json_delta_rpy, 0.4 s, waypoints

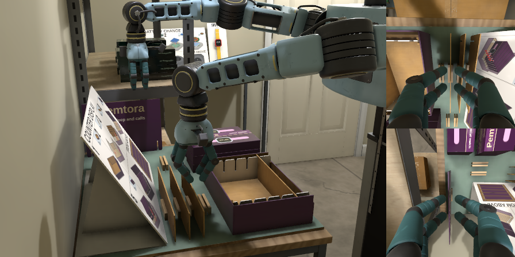R 628 -344 242, 0 0 -100, 2 100 0, 15, tips 19 -16 131, 19 15 130, -19 15 131, -19 -15 131. L 559 101 128, 0 0 -100, 100 -2 0, 12, tips 19 14 131, 19 -14 131, -19 -15 131, -19 14 131. Base. Camera 750 890 525, -22 -92 -34, -97 24 -2

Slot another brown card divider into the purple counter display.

{"right": {"position": {"x": 0.2, "y": 0.0, "z": -0.2}, "thumb": {"thumb_x": 0.0, "thumb_y": 0.1, "thumb_z": 0.0}, "index": {"index_x": 0.0, "index_y": -0.1, "index_z": 0.1}, "middle": {"middle_x": 0.0, "middle_y": 0.9, "middle_z": 0.0}, "ring": {"ring_x": 0.0, "ring_y": -0.1, "ring_z": 0.0}}, "left": {"position": {"x": 1.1, "y": 0.7, "z": -43.1}, "rotation": {"roll": 0.4, "pitch": -0.6, "yaw": 0.5}, "grip": 0.09, "thumb": {"thumb_x": 0.0, "thumb_y": -2.0, "thumb_z": 0.0}, "index": {"index_x": 0.0, "index_y": 2.0, "index_z": 0.0}, "middle": {"middle_x": 0.0, "middle_y": 2.5, "middle_z": 0.0}, "ring": {"ring_x": 0.0, "ring_y": -2.0, "ring_z": 0.0}}, "base": {"forward": -0.1, "left": 0.1, "turn_left": 0.0}}
